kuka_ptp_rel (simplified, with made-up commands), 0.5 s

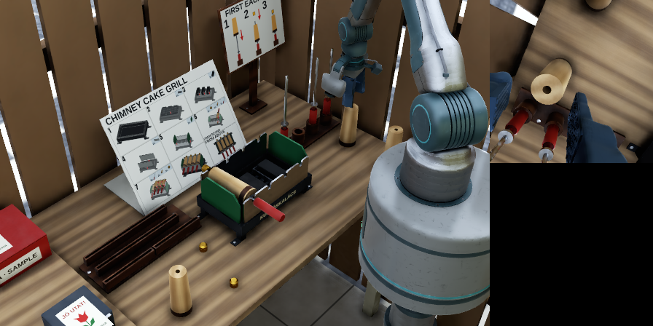R joints 53 44 110 -5 24 -38, 333 -421 179, -1 -4 -100, 20 98 -4, 60. Torso joints 318. Base. Camera -3 1202 1325, 29 -70 -65, -92 -38 0

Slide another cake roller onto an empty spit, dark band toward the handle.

PTP_REL {A1 0.19, A2 0.98, A3 -0.82, A4 -0.05, A5 -0.17, A6 -0.14}
